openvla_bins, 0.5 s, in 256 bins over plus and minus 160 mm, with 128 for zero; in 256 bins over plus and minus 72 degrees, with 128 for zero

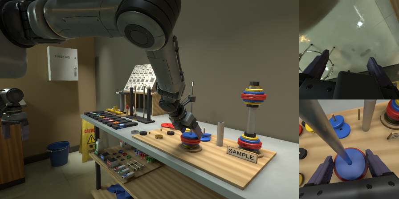R 183 144 722, 52 67 54, 65 10 -75, 76. L -660 186 808, -1 99 12, 99 3 -15, 94. Base. Camera 309, 1 -99 -12

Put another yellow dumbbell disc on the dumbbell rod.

110 118 123 128 128 127 190 128 128 128 128 128 128 255 128 128 128
